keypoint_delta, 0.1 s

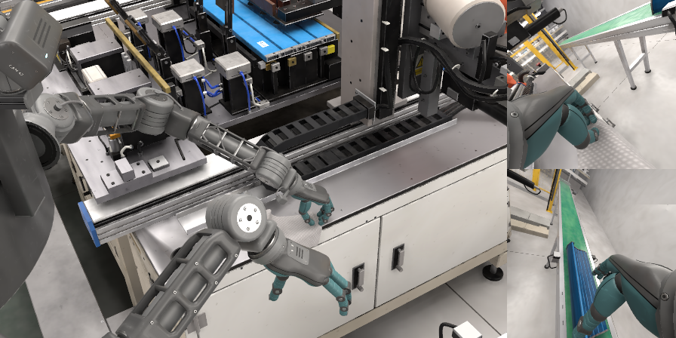R 32 828 689, 0 100 0, 99 0 -11, 96, tips 15 -12 123, 21 106 124, 4 106 125, -13 107 122. L 87 1185 1249, 2 100 -2, -98 2 -18, 11, tips 16 -35 121, 21 -59 123, 4 -63 123, -12 -62 122. Base. Camera 1917, -5 62 78, 100 7 0

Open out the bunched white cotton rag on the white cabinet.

R498501499499499499499499499 L488524498482500499513500505t500510503i500493503m500496503r500501500 B500500500
